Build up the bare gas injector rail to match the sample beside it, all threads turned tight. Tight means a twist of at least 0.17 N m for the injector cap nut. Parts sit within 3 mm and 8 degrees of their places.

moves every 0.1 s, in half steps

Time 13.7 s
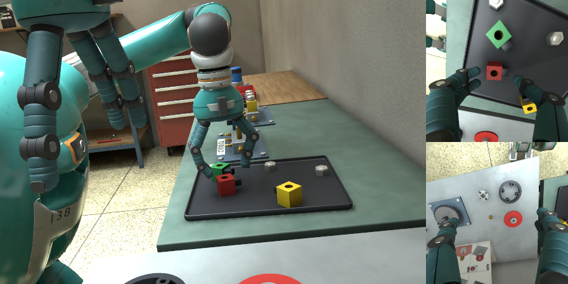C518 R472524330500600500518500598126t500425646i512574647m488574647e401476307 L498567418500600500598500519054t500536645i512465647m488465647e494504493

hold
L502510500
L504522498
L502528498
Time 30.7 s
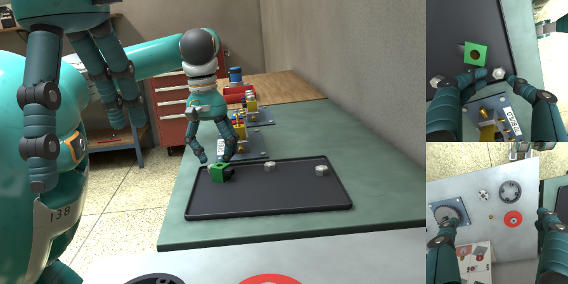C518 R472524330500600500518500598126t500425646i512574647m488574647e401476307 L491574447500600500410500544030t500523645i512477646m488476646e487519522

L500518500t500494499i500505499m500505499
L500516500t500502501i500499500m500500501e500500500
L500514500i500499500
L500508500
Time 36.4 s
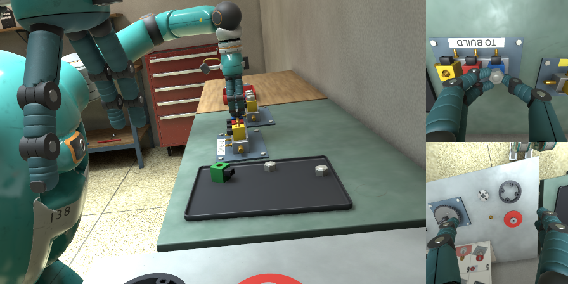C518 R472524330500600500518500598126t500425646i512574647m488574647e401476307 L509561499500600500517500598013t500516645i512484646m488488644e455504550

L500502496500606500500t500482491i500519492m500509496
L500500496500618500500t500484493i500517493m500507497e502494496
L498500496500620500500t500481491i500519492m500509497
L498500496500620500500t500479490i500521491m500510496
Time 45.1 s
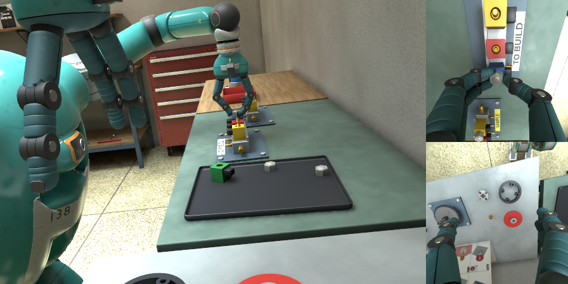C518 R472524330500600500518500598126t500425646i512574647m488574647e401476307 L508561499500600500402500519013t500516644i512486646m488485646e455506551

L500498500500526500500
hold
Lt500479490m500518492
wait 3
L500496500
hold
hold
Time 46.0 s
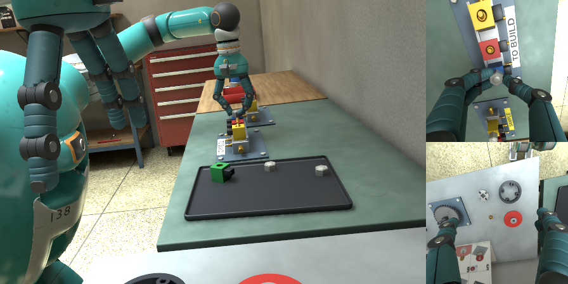C518 R472524330500600500518500598126t500425646i512574647m488574647e401476307 L508561499500600500405500530014t500516644i512486646m488485646e454506551

Lt500489496i500507498m500509497
L500494500t500499500i500501500m500501500
L500490500500494500500t500501500i500499500m500499500
L500488500500482500500t500502499i500498499m500498499
L500488500500444500500t500503499i500497499m500497499e498490498
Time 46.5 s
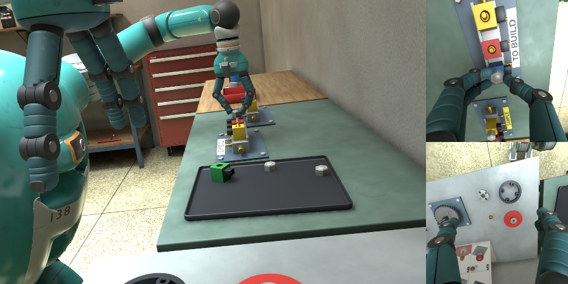C518 R472524330500600500518500598126t500425646i512574647m488574647e401476307 L508559498500600500403500525018t500519645i512484646m488483647e454505551

L498492500500404500500i500497500
L500496500500384500500i500495500m500496500
L500500500500380500500t500502501i500496501
L500500500500380500500
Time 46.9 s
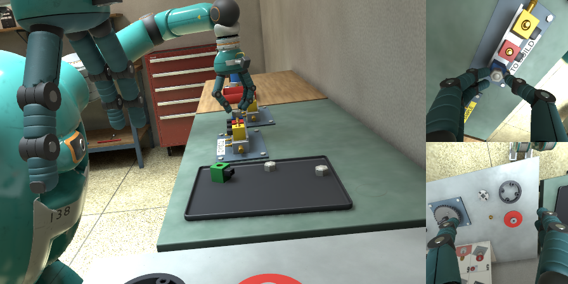C518 R472524330500600500518500598126t500425646i512574647m488574647e401476307 L508558498500600500414500450025t500521645i512480646m488480646e454504550

L500500500500382500500
L500502500500382500500i500499500m500499500
L502500500500380498500
L502500498500380498500
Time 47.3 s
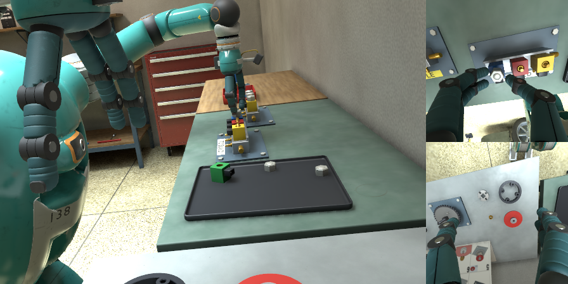C518 R472524330500600500518500598126t500425646i512574647m488574647e401476307 L508558498500600500483500401027t500523645i512479646m488478646e455505551

L500500498500380500500e500494498
L500500500500380500500
L502498502500380500500
L500500502500380500500
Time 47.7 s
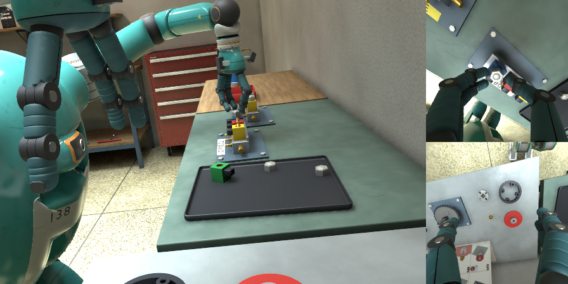C518 R472524330500600500518500598126t500425646i512574647m488574647e401476307 L508558498500600500565500424027t500523645i512478646m488478646e455504550

L500500500500380500500
L500500500500382498500
L500500500500382498500
L500500502500380500500
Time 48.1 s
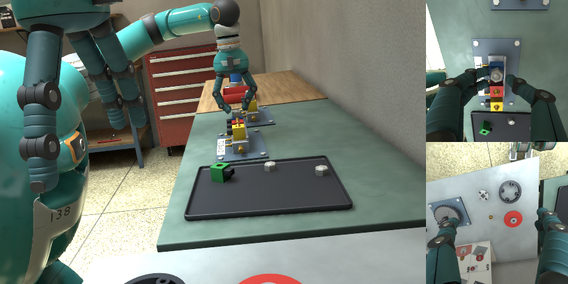C518 R472524330500600500518500598126t500425646i512574647m488574647e401476307 L508558498500600500600500501027t500523645i512478646m488478646e455504550

L500500502498380500500e496494500
L500500500498380500500
L500500500500380500500
L500502500500380500500
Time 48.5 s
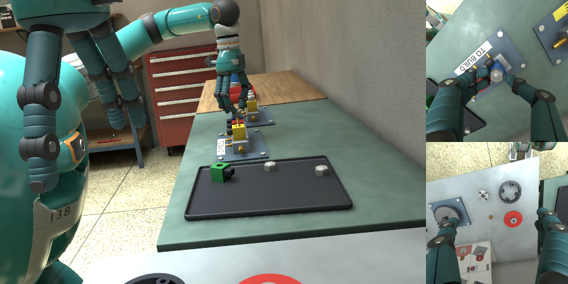C518 R472524330500600500518500598126t500425646i512574647m488574647e401476307 L508558499500600500562500578027t500523645i512478646m488478646e454504550

L500502500500380500500
L500504500500380500500
L500506500500390500500
L500506500500430500500
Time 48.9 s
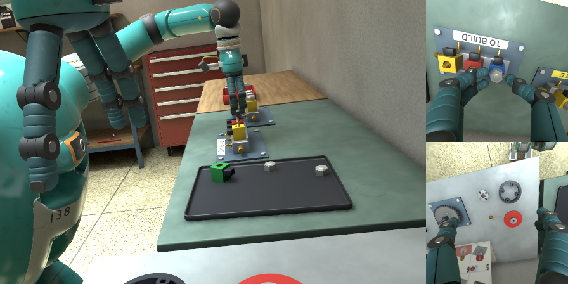C518 R472524330500600500518500598126t500425646i512574647m488574647e401476307 L508559499500600500482500598027t500523645i512478646m488478646e454504550

hold
L500500500500496500500
hold
Lt500496500i500504500m500503500
L498504500t500495500m500504500
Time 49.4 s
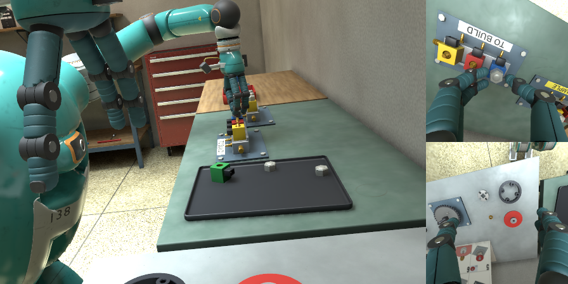C518 R472524330500600500518500598126t500425646i512574647m488574647e401476307 L508559499500600500470500595026t500522645i512479646m488479646e454504550

L498508500t500495500i500504500
L500508500500502500500t500495500i500504500m500504500
L500504500500504500500t500501500i500504500m500504500
L500500500500510500500t500501500i500499500m500501500
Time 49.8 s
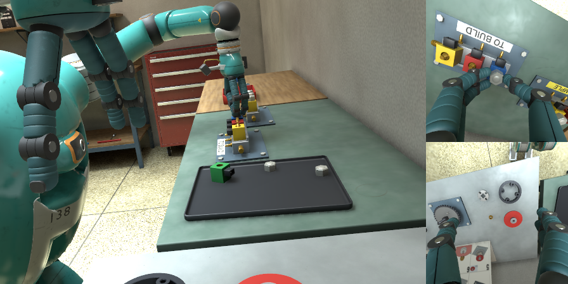C518 R472524330500600500518500598126t500425646i512574647m488574647e401476307 L508561499500600500472500596018t500518646i512483647m488483646e454504551

L500500500500520500500t500490496i500506498m500505498
L500500500500538500500t500480492i500513495m500512496
L500500500500558500500t500480491i500514494m500513495e498494500
L500500500500584500500t500483493i500511496
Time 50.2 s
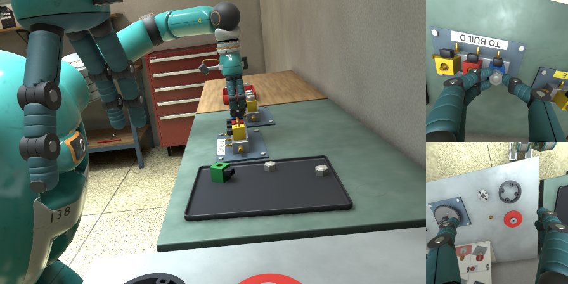C518 R472524330500600500518500598126t500425646i512574647m488574647e401476307 L508561499500600500499500600014t500516645i512485646m488484646e454504551

L500500498500602500500i500511496
L500500498500610500500
L500500498500614500500t500482492m500513495
L500498498500614500500t500480491i500513495m500515494
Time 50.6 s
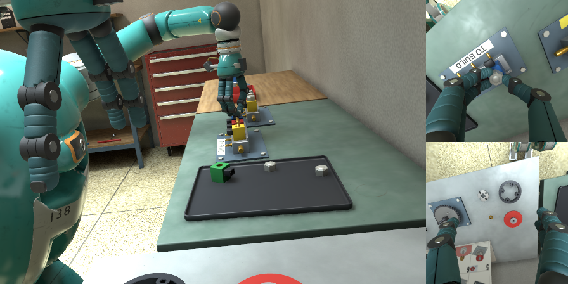C518 R472524330500600500518500598126t500425646i512574647m488574647e401476307 L509561499500600500570500572014t500516645i512485646m488484646e454504551

L498498498502612500500t500478489i500515494m500516493
L498500498502614500500m500517493
L498500498500614500500e498494498
L498498500500614500500
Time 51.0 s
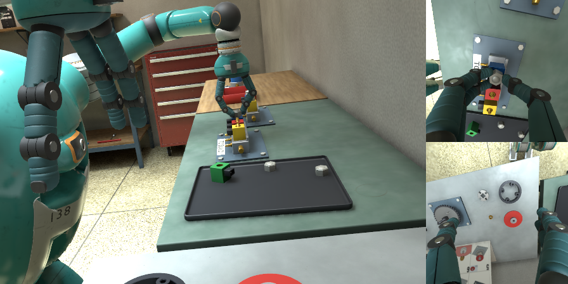C518 R472524330500600500518500598126t500425646i512574647m488574647e401476307 L509561498500600500600500497014t500515645i512486646m488484646e454504550

L498498500500614500500
L498500500502614500500
L498498500502612500500
L498498502500612500500
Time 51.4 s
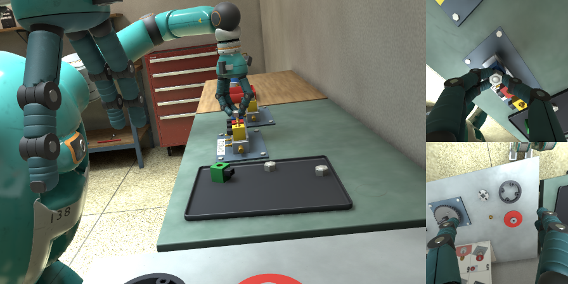C518 R472524330500600500518500598126t500425646i512574647m488574647e401476307 L509561498500600500565500424014t500515645i512486646m488484646e455504550

L498498502500612500500
L498498502502612500500
L498498502502614500500
L498498502500614500500
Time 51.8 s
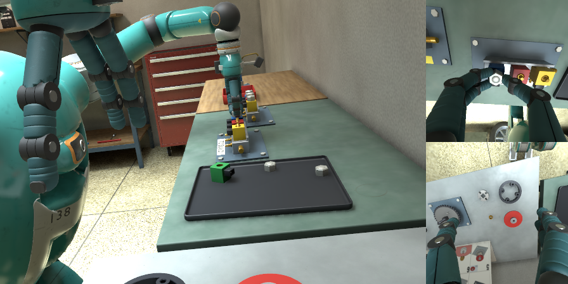C518 R472524330500600500518500598126t500425646i512574647m488574647e401476307 L508561498500600500488500401014t500515645i512486646m488484646e455505550

L500498504500614500500e496494500
L500498504500614500500
L500498502500612500500
L500500502500612500500
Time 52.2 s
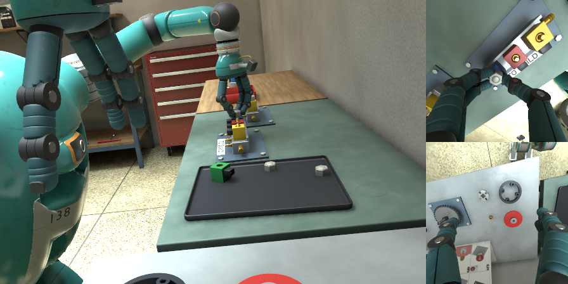C518 R472524330500600500518500598126t500425646i512574647m488574647e401476307 L508561498500600500418500442014t500515645i512486646m488484646e454505551

L502498502502614500500
L502498502502614500500
L502500502500604500500
L502498502500566500500
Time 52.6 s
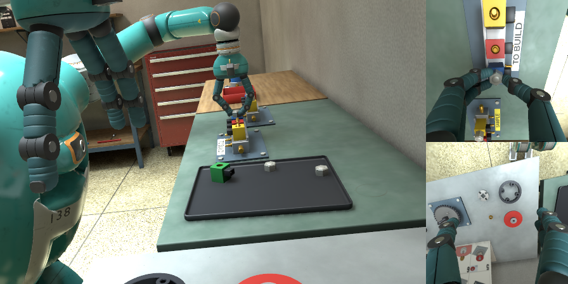C518 R472524330500600500518500598126t500425646i512574647m488574647e401476307 L508561499500600500402500520014t500515645i512486646m488484646e454505551

L502498500500526500500
hold
hold
Lt500483493i500511496m500513496
L502496500t500494498i500504499m500504499
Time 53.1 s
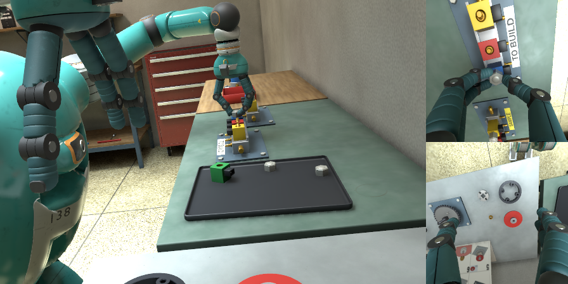C518 R472524330500600500518500598126t500425646i512574647m488574647e401476307 L508561499500600500405500531014t500516645i512485646m488484646e454505551

L502492500500492500500t500501500i500499500m500499500
L502488500500480500500t500502500i500498500m500498500
L500488500500444498500t500503499i500497499m500497499
L500492500500404500500i500497500
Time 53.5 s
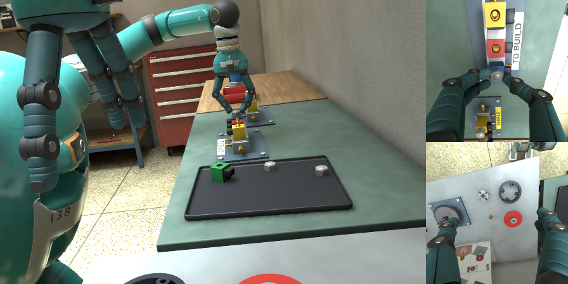C518 R472524330500600500518500598126t500425646i512574647m488574647e401476307 L508559499500600500400500502020t500519645i512483646m488481646e454505551

L500496500500384500500t500504500i500496500m500497500e498492500
L500500498500380500500
L500500498500382498500i500497501m500498501
L500502500500382500500t500502501
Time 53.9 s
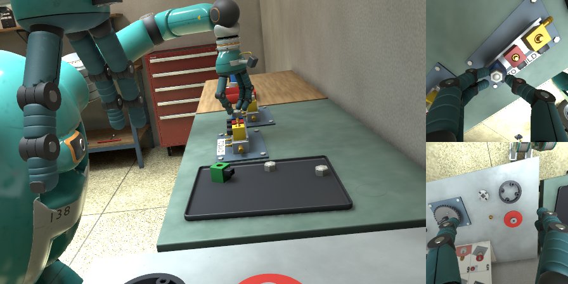C518 R472524330500600500518500598126t500425646i512574647m488574647e401476307 L508559498500600501434500425026t500522645i512479646m488479646e455504550

L500500500498380500500
L500500500498380500500
L500500500500380500500
L502500500500380500500
